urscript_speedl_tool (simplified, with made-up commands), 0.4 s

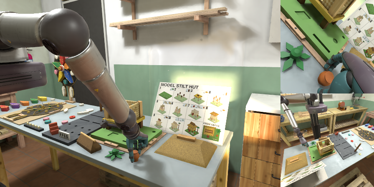R -41 446 744, 0 100 0, 30 0 95, 50, tips 15 14 124, 24 79 126, 7 79 125, -10 40 66, -21 39 59. Base. Camera 455, -1 23 97, 100 4 0

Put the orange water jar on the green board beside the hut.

speedl(in_tool([-0.001, 0.001, 0.001, 0.00, 0.00, 0.00]), a=5)
rq_move(139)
set_thumb([0.000, 0.014, 0.000])
set_index([0.000, -0.013, 0.000])
set_middle([0.000, -0.011, 0.000])
set_ring([0.000, 0.000, 0.000])
set_little([0.000, 0.000, 0.000])
set_base([0.000, 0.000, 0.000])
